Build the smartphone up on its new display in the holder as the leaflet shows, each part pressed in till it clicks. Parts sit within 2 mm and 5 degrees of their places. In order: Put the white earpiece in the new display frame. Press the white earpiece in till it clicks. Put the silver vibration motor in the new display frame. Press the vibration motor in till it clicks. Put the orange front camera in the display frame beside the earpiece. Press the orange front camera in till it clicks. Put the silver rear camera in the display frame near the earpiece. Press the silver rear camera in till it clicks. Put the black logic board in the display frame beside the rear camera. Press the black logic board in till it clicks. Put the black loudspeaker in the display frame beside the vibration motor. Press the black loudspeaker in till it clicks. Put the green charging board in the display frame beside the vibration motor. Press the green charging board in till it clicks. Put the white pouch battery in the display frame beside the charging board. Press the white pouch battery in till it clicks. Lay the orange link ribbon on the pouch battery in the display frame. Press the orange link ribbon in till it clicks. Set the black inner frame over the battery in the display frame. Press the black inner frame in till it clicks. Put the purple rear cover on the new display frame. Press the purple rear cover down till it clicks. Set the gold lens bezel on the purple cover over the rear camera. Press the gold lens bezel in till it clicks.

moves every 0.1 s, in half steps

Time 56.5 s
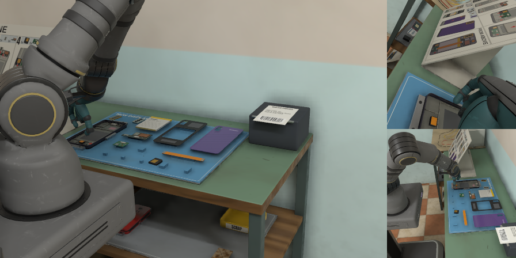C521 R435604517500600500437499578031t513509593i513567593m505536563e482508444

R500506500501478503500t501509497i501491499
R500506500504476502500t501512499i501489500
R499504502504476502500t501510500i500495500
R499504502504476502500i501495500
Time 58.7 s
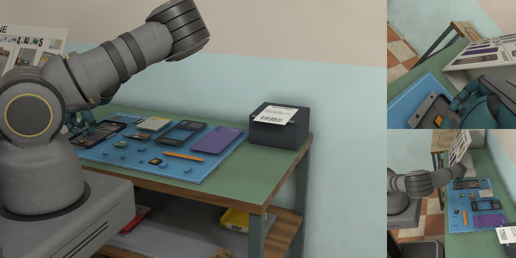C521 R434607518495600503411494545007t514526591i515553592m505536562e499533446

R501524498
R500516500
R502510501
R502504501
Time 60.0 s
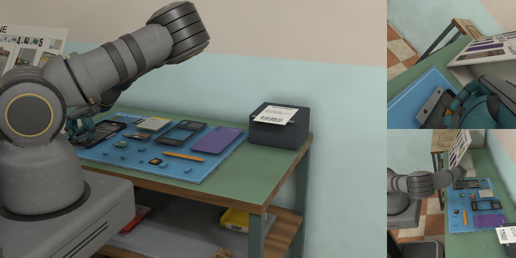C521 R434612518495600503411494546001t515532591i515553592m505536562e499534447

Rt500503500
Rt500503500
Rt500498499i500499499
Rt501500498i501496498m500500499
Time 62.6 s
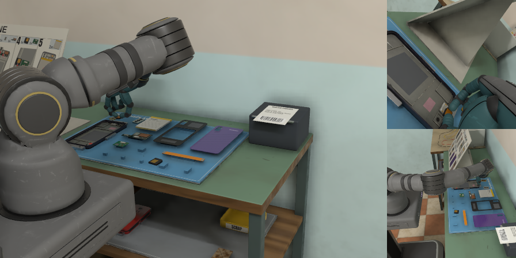C521 R455607545501600499412501547001t515532590i515552592m505538554e492542461

hold
hold
R501508498
R501516498501502498500
R501520498501504498500
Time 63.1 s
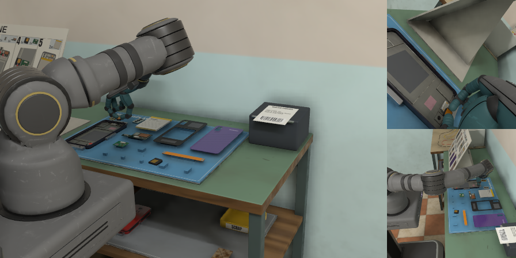C521 R455608545502600499412502547001t515532590i515552592m505538554e492542461

R500518500e504514502
R500514500e504516500
R500510500t500503499i500497499e502510501
Rt500501500i500499500
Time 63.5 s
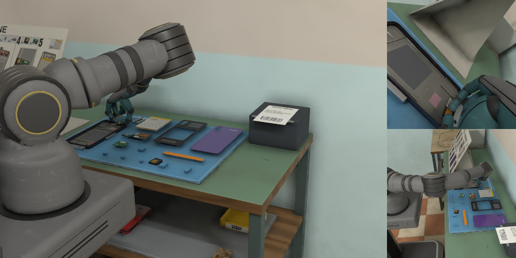C521 R455611545502600499413502548001t515532590i515552592m505538554e493544461

Rt500499500i500501500
Rt500498500i500502500
hold
Rt500497500i500499500m500499503
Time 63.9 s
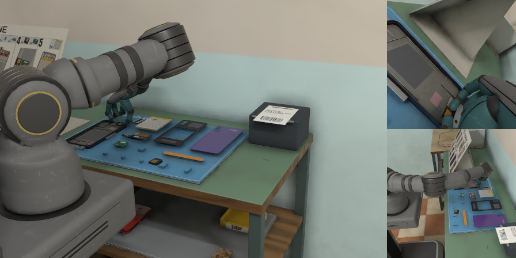C521 R455611545502600500413502548003t515530591i515554592m505538554e493544461

Rt500497500m500499506
Rm500499506
Rm500500505
R503492499m500500502
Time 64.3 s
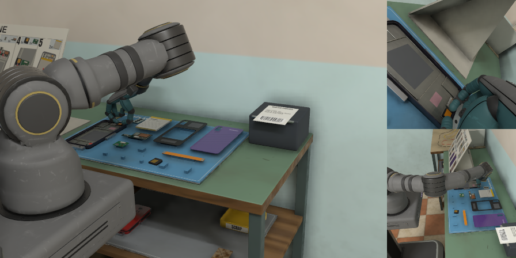C521 R455611545502600500413502548004t515528590i515552592m505536560e493544461

R503486499t500497500i500502500
R512486497495496496500t500496500i500503500m500500501
R520492496492494489500t500497500
R518498495492494489500
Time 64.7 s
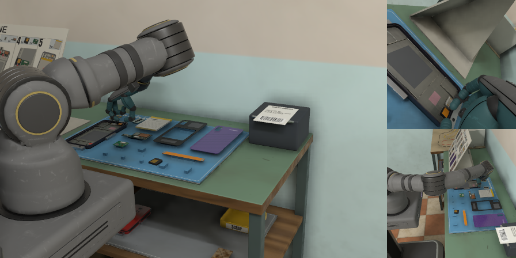C521 R456609545504600498412505547008t514525590i515554592m505536561e492543461

R508502497
R500504500m500500501
R500506500
R500512500
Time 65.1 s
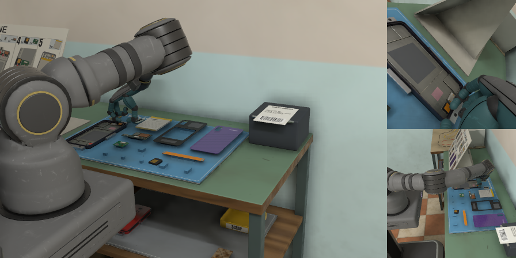C521 R457610544507600496411508545009t514524590i515555592m505536562e491542462

R501518498
R500518500
R501518498
R503516499
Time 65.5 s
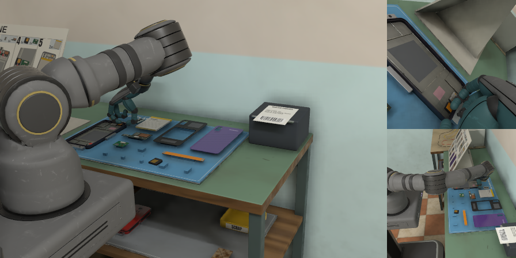C521 R457612545507600496411508546008t514524590i515553590m505536563e491543463

Ri499502503
Ri498503504
Ri498504504
Ri498504505
Ri498505505
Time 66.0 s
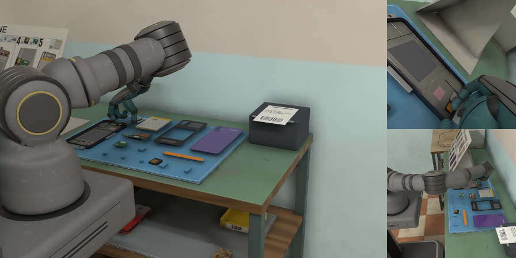C521 R457612545507600496411508546008t514524590i515553589m505536562e491544463

hold
Ri498506506
hold
Ri498507506
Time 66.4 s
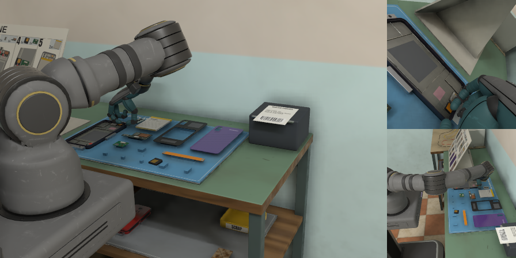C521 R457612545506600496411507546008t514524590i515553590m505536562e491544463

R503518499
R503522499i498508506
hold
R505522498
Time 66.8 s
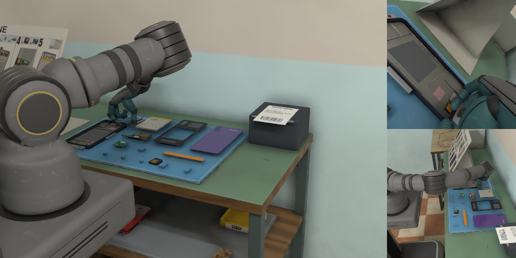C521 R457612545506600497411507546008t514524590i515553590m505536562e491544463

Ri497510506
Ri497510507
Ri497511507
hold
Ri497511507
Ri497512507
hold
R503520499i497513507
R503502499i497513508
R504486500t499497500i496516507
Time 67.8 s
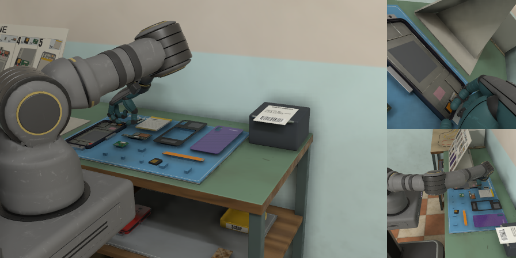C521 R457612544506600496411507546008t514524590i515554590m505536563e491544462

R504480502498508499500t499492501i496523505
R505484504498520499500i496521501
R507486508496542503500t500494500i498513498
R516486514497560505500t500498499i498506497
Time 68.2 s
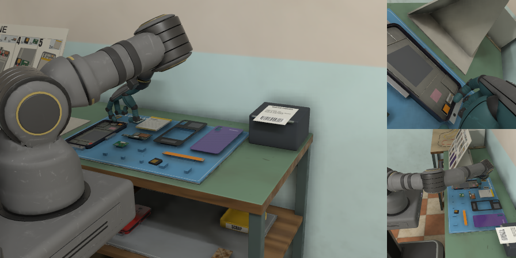C521 R458609544506600494416508554026t514517591i512574596m505536563e492540461

R521486521498578508500i499498497e501454478
R522490519498588510500i502488498
R523492522499594511500i502487498
R523494522501596512500
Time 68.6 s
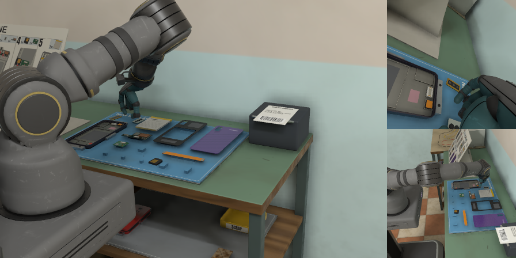C521 R461607548497600492452506588023t514516590i513567593m505536563e490531458

R524498520502596510500
R521500516504594511500
R518502513505594509500
R516500512507592508500
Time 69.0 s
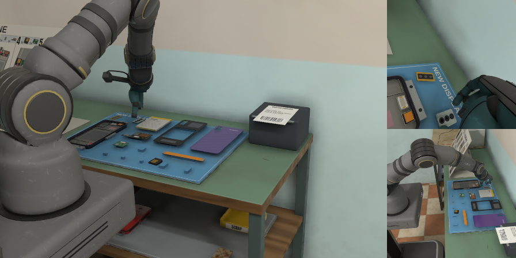C521 R464607551487599497507503600021t514516590i513563592m505536563e476516461

R513498510508582506500
R511496510507570503500
R508496506505552503500
R505498504504536500500
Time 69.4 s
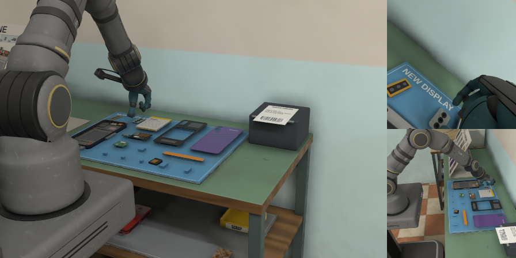C521 R466607553485598508549501587021t514516590i513563592m505536563e452510467

R504500502503520499500
hold
hold
hold
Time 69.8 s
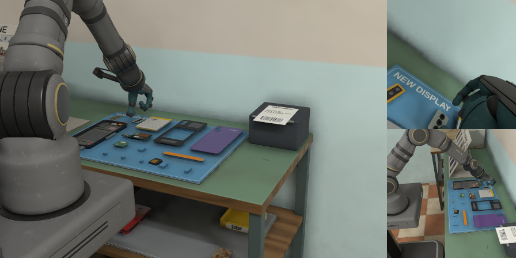C521 R466607554486598511556499583021t514516590i513563592m505536563e447510468

hold
hold
R500510500
R500520500
R498528499
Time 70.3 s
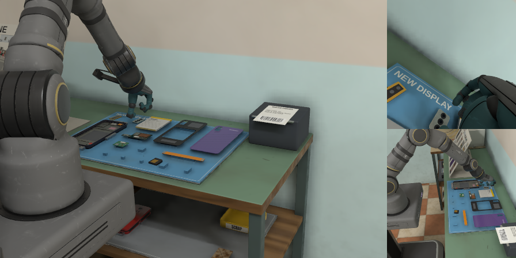C521 R466608554486598510556499583021t514516590i513563592m505536563e446511469

R501526498
R501520498
R501514498
hold
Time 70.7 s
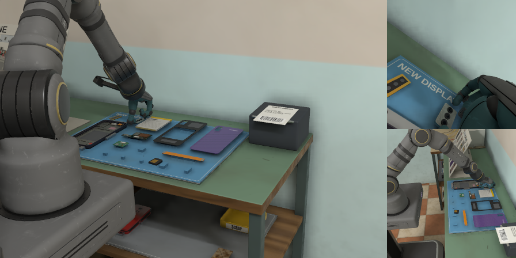C521 R466612553486598510556499583021t514516590i513563592m505536563e445513471

hold
hold
Ri500497500
Rt500502500i500495500
Rt500503500i500495500
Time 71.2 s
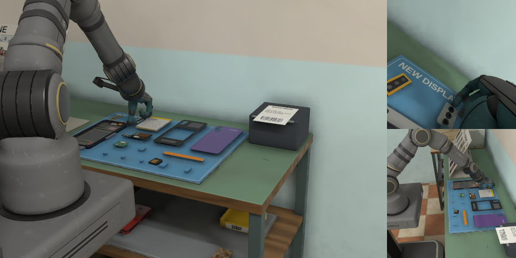C521 R466613553486598510556499583019t514517590i514560592m505536563e444513471

Rt501504500i501495500
Ri501495500
Rt500501500i500498499
Rt500503499i501496498m500500498
Rm500500497
Rt500504499i501495499
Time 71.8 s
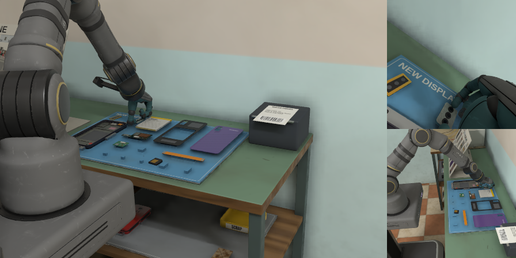C521 R466613553486598510556499583016t514518591i514558592m505536561e444513471

R502500501m500500497
Rm500500497
hold
Rm500500497
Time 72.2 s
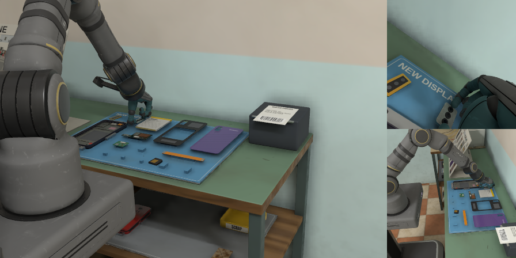C521 R466612553486598510556499583016t514518591i515558592m505536557e445513471

hold
hold
R502492501m500501498
R500482500
R488470497501498498500
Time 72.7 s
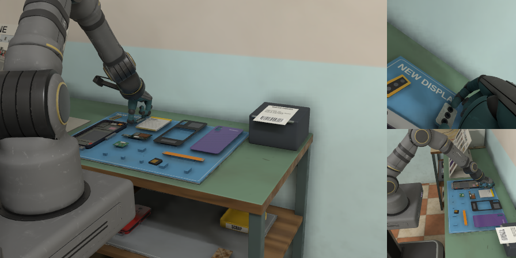C521 R466611554486598510556499583017t514519591i514558592m505537554e445512470

R471464491502496496500
R439466480504490495500
R411472474506488496500
R401486471508486497500
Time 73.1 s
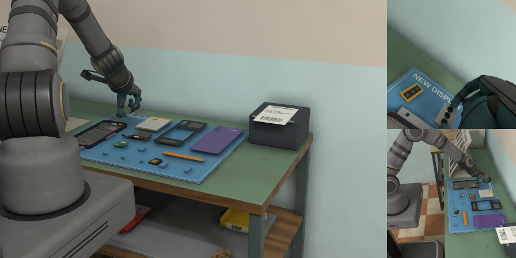C521 R457606551488598512552496585017t514519591i514558592m505537554e437508466

R411496474509486495500
R437506479506488496500
R459510488504492497500
R483508494503496499500
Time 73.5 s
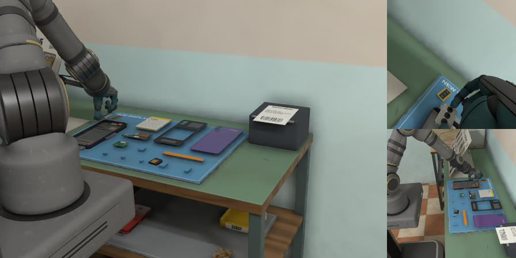C521 R444606547489598515546492588017t514519591i514558592m505537554e424508462

hold
hold
hold
R503506499503500508500
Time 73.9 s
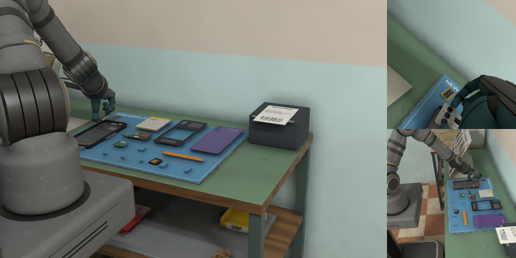C521 R443607547489598516545491589017t514519591i514558592m505537554e422509462

R503512499507498514500e513504510
R503516499506498516500e514506513
R503514499505498513500
R503510499
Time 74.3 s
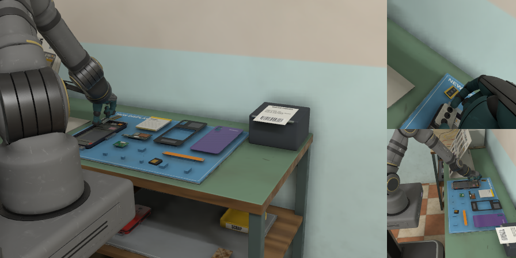C521 R443609547480596519545492589017t514519591i514558592m505537554e424509464

R503508499
hold
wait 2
R501500498
R501502498
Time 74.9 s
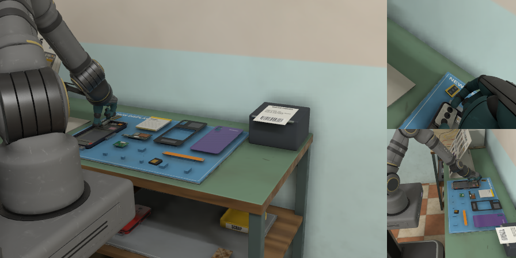C521 R443610547480596519545492589017t514519591i514558592m505537554e424510465

R501504498499502502500
Rt500503499i500496499
Rt500501500i500499500
Rt500499500i500501500
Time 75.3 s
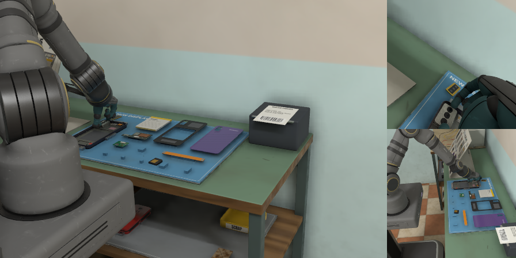C521 R443611547479596519546492589017t514519591i514558593m505537554e424510465

Rt500498500
Rt500497500i500502500
Rt500497500i500505500m500499502
Rt499499500i499504499m500500505
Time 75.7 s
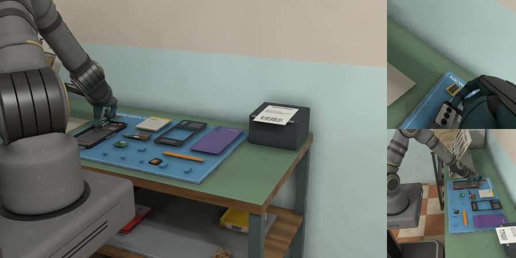C521 R443611547479596519546492589021t514516591i514562593m505537555e424510465

Rm500499506
Rm500500505
Rm500500504
hold
hold
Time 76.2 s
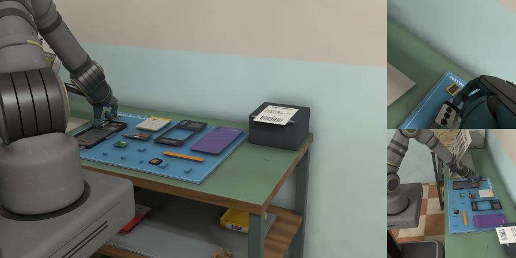C521 R443611547479596519546492589022t513516591i513563592m505537562e424510465

R502494501
R499488497498500499500i500499500
R492488479490498498500
R486494460480498495500
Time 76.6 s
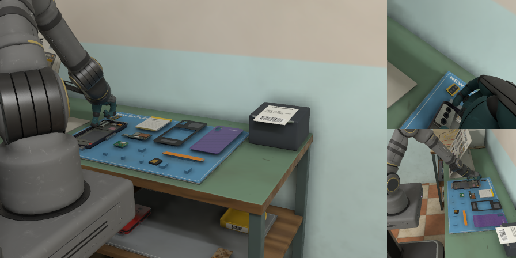C521 R443609546480596517546493589021t513516591i514563592m505537562e425509464

R489498466482498496500
R496500485
R503504499
R503508504
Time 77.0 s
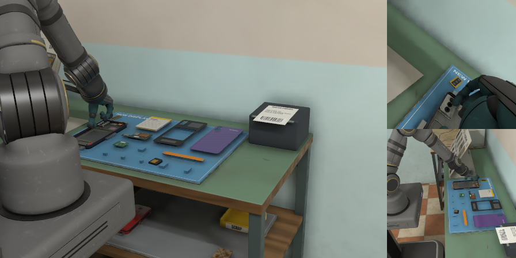C521 R441610542481598510545500589021t513516591i514562592m505537562e428506462

R502514501
R502518501
R503518499
R501520498i500501501
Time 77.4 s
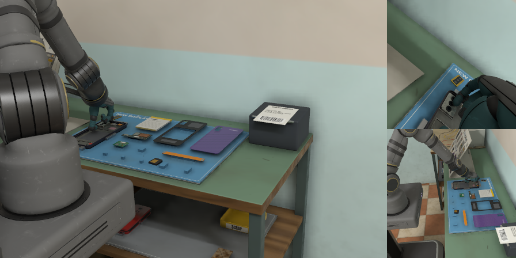C521 R441611542481598510545499589021t513516591i514561590m505537562e427508463

hold
hold
Ri499503503
Ri499503504
hold
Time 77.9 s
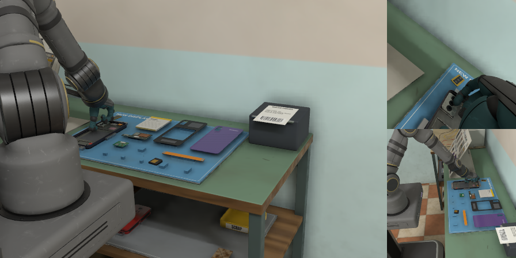C521 R441612542482598511545498589020t513516591i514562589m505537562e426508463

Ri499503505
Ri498504505
Ri498504505
Ri498505505
Ri498505505
R501500498
R502484496t500498499i498508505
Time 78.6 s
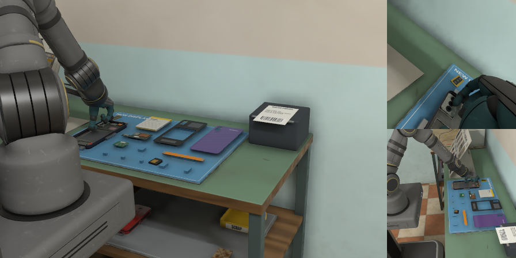C521 R441611542482598511545499589021t513516591i514562592m505537562e426508463

R511470492495500497500t500497499i498510504
R525460485496500494500i498509502
R553460467496500489500t500498500i500500498
R581466450495500487500i501496497
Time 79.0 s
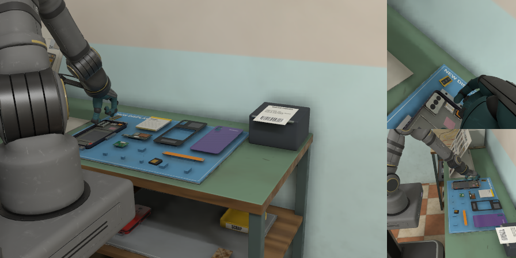C521 R447605539486599509545499589027t513513590i512570594m505537562e430503459

R600480438494502484500i501495497
R606492435492502483500
R593504442492500483500
R578510452492500483500
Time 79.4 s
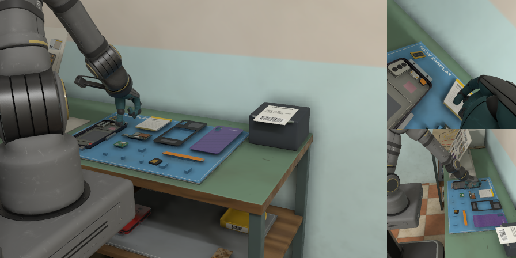C521 R464604528496600505545498589026t513513590i513566592m505537562e434499454

R553514467495500487500
R534514479496500489500
R518510491
hold
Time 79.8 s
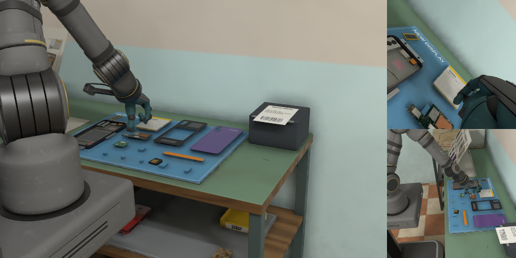C521 R470606524501600503545497589026t513513590i513566592m505537562e432500456

hold
hold
R498510499
R496520498
R497526496499502502500
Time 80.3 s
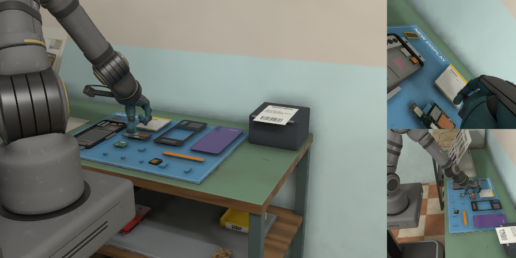C521 R470607524502600503545497589026t513513590i513566592m505537562e431501457

R499524497e480520519
R499518497e484516515
R500512500
R500506500
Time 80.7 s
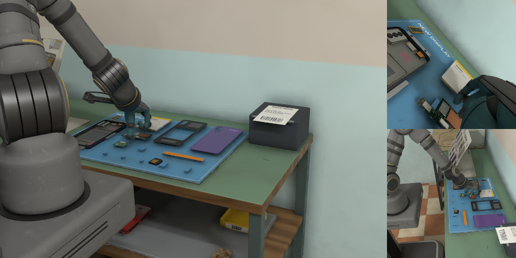C521 R469611524501600502546498589026t513513590i513566592m505537562e428504460

hold
hold
hold
R503500499t501504500i501495500
hold
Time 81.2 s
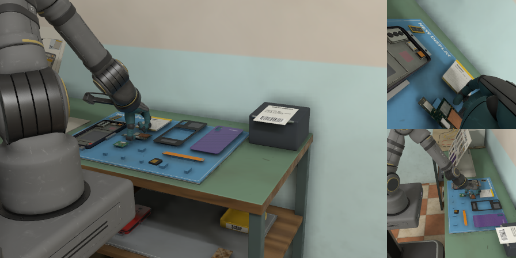C521 R469611524501600502546497589023t513514590i514564592m505537562e428504460

Ri501495500
Rt500502500i500495500
Ri500495500
Rt500499500i500499500
Rt500500499i500498499
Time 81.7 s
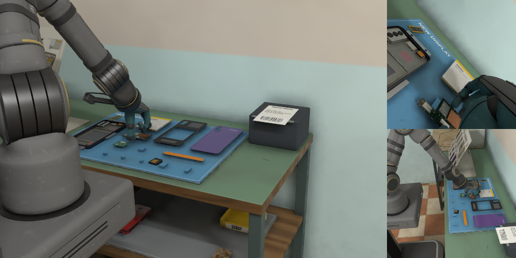C521 R469611524501600502546497589019t514516591i514559592m505537562e428504460

Rt500502499i501497498m500500497
hold
Rt500504500i501496499
Rm500500497
hold
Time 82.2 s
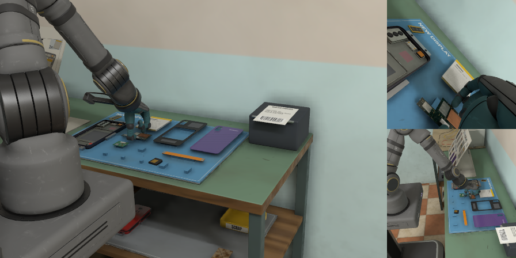C521 R469611524501600502546497589018t514517591i514559592m505537559e428504460

Rm500500497
hold
R502496501m500500498
R502488501
R495476506
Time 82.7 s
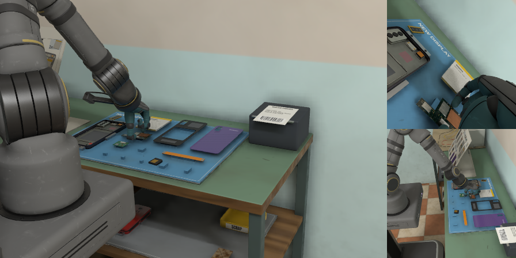C521 R469611524501600502545498589018t514517591i514559592m505537555e429504459

R482466514
R460464534
R431470558500502500500
R414484575
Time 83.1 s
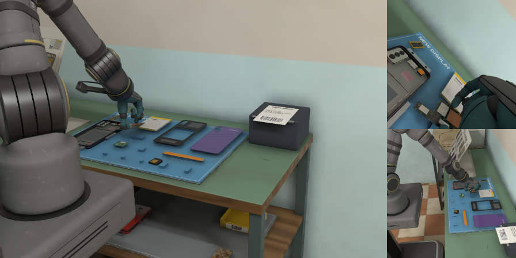C521 R463605529501600502546497589018t514517591i514559592m505537555e429501456

R412498574500504500500
R431508558
R453514540
R474514523
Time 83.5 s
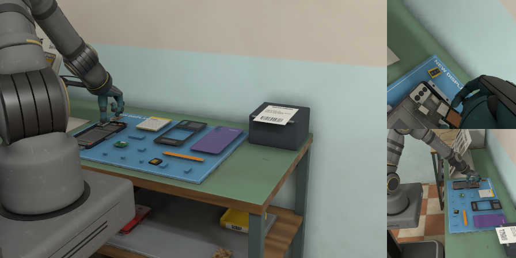C521 R450606540501600502548498588018t514517591i515559592m505537555e425505459

hold
hold
hold
hold
hold
